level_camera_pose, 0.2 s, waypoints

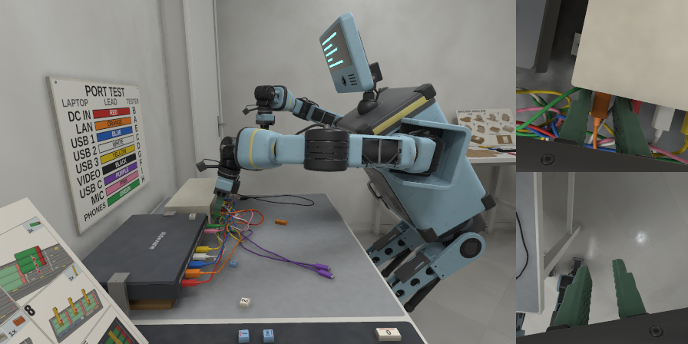R 24 190 1309, -3 100 -2, -33 0 94, 23. L -139 343 856, -32 95 0, 0 0 100, 23. Base. Camera 398, -1 25 97, 100 3 0
R506548577497600498467500594023 L465586464468595500500500600023 B500500500

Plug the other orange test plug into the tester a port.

L465585464467594500500500600029
